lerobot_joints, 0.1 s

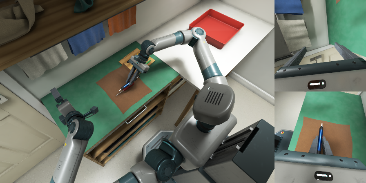R joints 102 36 -90 110 112 -57 -18, 550 13 71, 0 61 -79, 100 1 1, 18. L joints 134 79 -100 134 65 -71 -30, 580 400 251, 91 0 -42, -42 0 -91, 128. Torso joints 456. Base. Camera 84 365 903, 39 -35 -85, -67 -74 0
{"right_j1.pos": 102.2, "right_j2.pos": 35.5, "right_j3.pos": -89.6, "right_j4.pos": 110.3, "right_j5.pos": 112.4, "right_j6.pos": -57.1, "right_j7.pos": -18.2, "right_grip.pos": 14, "left_j1.pos": 133.8, "left_j2.pos": 79.2, "left_j3.pos": -99.9, "left_j4.pos": 134.1, "left_j5.pos": 64.6, "left_j6.pos": -71.3, "left_j7.pos": -30.4, "left_grip.pos": 100, "t1.pos": 456.4, "forward.pos": 0.0, "left.pos": 0.0, "turn_left.pos": 0.0}

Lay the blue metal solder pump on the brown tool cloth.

{"right_j1.pos": 102.0, "right_j2.pos": 33.4, "right_j3.pos": -91.4, "right_j4.pos": 113.8, "right_j5.pos": 108.6, "right_j6.pos": -53.3, "right_j7.pos": -12.2, "right_grip.pos": 11, "left_j1.pos": 133.8, "left_j2.pos": 79.2, "left_j3.pos": -100.0, "left_j4.pos": 134.1, "left_j5.pos": 64.5, "left_j6.pos": -71.3, "left_j7.pos": -30.3, "left_grip.pos": 100, "t1.pos": 456.9, "forward.pos": 0.2, "left.pos": 0.1, "turn_left.pos": 0.0}
